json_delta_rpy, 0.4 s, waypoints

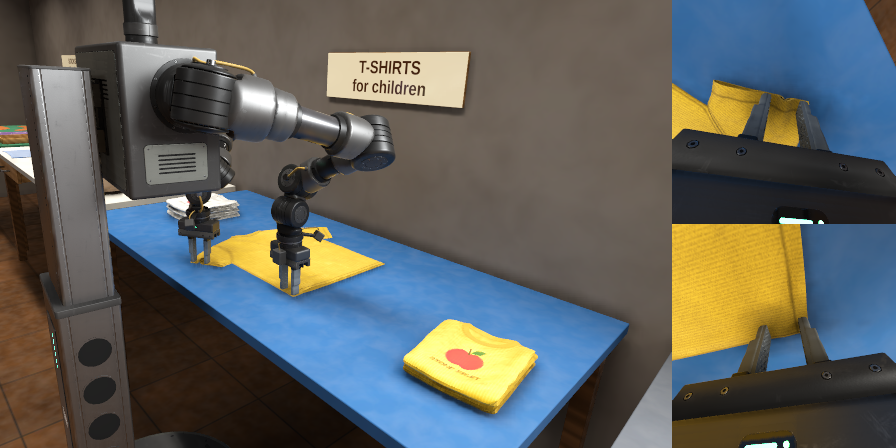R 356 -87 14, 1 0 -100, 10 -99 0, 35. L 239 223 14, 0 0 -100, -62 78 0, 33. Base. Camera -254 -1024 544, 60 74 -30, 79 -62 5

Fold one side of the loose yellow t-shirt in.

{"right": {"position": {"x": -0.6, "y": 4.3, "z": -2.1}, "rotation": {"roll": 0.1, "pitch": -0.1, "yaw": 0.0}, "grip": 0.22}, "left": {"position": {"x": 0.1, "y": 0.2, "z": -2.2}, "grip": 0.21}}
